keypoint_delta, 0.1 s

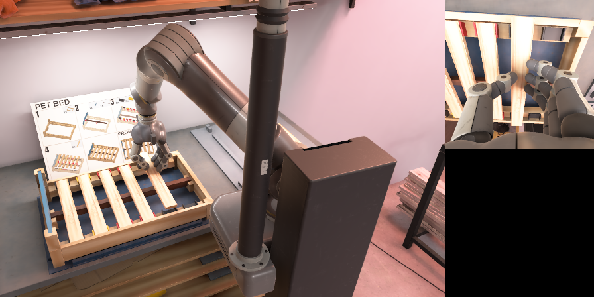R -228 797 1128, -2 100 3, 89 1 45, 15, tips 0 -17 175, 30 21 178, 0 21 178, -30 21 178. Base. Camera 919, 2 54 84, 100 -3 0

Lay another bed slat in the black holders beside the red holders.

R500504497512500506486500494t500507497i500496499m500496499r500496499 B500500500
